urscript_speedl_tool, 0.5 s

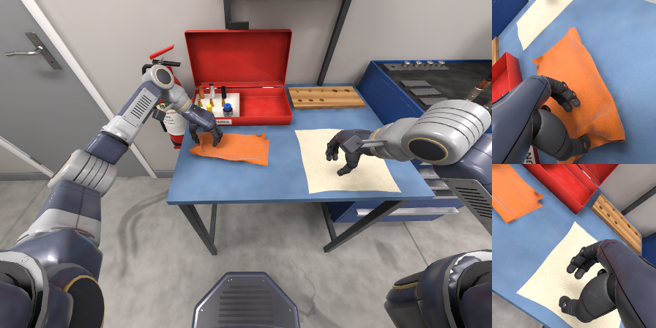R 242 380 296, 0 100 -1, -12 1 99, 35, tips 15 22 124, 24 72 125, 6 72 126, -10 40 66, -21 39 59. L -145 470 470, -5 100 0, -100 -5 8, 46, tips 15 -16 124, 24 -77 125, 6 -77 125, -10 -40 66, -21 -39 59. Base. Head 0 52. Camera 1340, 0 79 61, 100 0 0

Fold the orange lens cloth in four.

speedl(in_tool([0.000, 0.000, 0.000, 0.00, 0.00, 0.00]), a=5) # right
rq_move(162) # right
set_thumb([0.000, 0.000, 0.000]) # right
set_index([0.000, 0.000, 0.000]) # right
set_middle([0.000, 0.000, 0.000]) # right
set_ring([0.000, 0.000, 0.000]) # right
set_little([0.000, 0.000, 0.000]) # right
speedl(in_tool([-0.001, -0.001, 0.000, -0.08, -0.01, 0.00]), a=5) # left
rq_move(132) # left
set_thumb([0.000, 0.000, 0.000]) # left
set_index([0.000, 0.000, 0.000]) # left
set_middle([0.000, 0.000, 0.000]) # left
set_ring([0.000, 0.000, 0.000]) # left
set_little([0.000, 0.000, 0.000]) # left
set_base([0.000, 0.000, 0.000])
set_head([0.00, 0.00])
